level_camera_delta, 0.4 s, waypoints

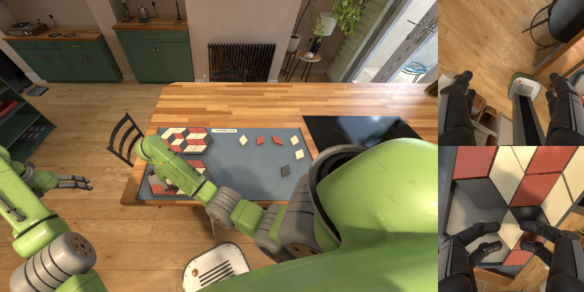R -225 678 319, -1 100 1, 47 1 -88, 28, tips 18 -23 131, 18 21 131, -18 22 131, -18 -23 132. L -543 561 197, 0 100 0, 75 0 67, 126, tips 18 74 147, 18 -74 147, -18 -74 147, -18 74 147. Base. Head -25 53. Camera 714, 0 80 61, 100 0 0

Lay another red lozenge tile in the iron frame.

R533478518500496500518t500491500i500510499m500509499r500491499 L500500500 B500500500
